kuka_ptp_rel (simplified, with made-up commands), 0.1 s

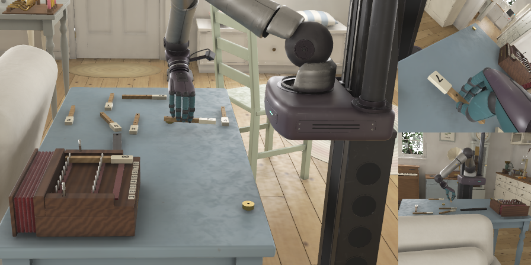R joints 24 64 -40 88 -130 -88 -1, 348 -261 827, -1 6 -100, -15 99 6, 7, tips 16 35 124, 21 59 126, 4 56 125, -12 53 122, -27 54 109. Torso joints 694. Base. Camera 397 1419 1431, -5 -93 -36, -100 4 2

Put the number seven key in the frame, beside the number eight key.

PTP_REL {A1 -3.09, A2 -2.70, A3 -0.28, A4 1.72, A5 0.22, A6 -0.24, A7 2.45}
GRIP(0.0)
